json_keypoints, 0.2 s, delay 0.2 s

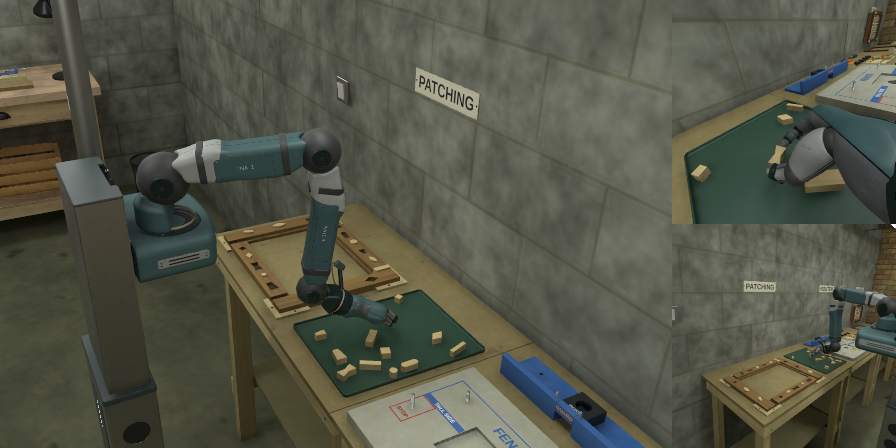R 556 -139 48, 68 32 -66, 43 -90 0, 17, tips 15 24 124, 15 67 125, 7 44 69. Base. Camera -255 -1377 1073, 42 78 -46, 88 -47 0
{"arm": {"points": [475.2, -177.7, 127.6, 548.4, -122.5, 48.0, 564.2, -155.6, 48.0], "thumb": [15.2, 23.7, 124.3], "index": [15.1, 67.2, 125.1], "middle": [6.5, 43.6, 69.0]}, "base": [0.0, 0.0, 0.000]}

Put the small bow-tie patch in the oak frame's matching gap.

{"arm": {"points": [524.5, -136.1, 146.7, 593.7, -79.5, 65.9, 605.4, -97.9, 66.0], "thumb": [15.4, 27.6, 123.7], "index": [15.5, 64.1, 124.1], "middle": [6.5, 43.6, 68.9]}, "base": [0.0, 0.0, 0.001]}
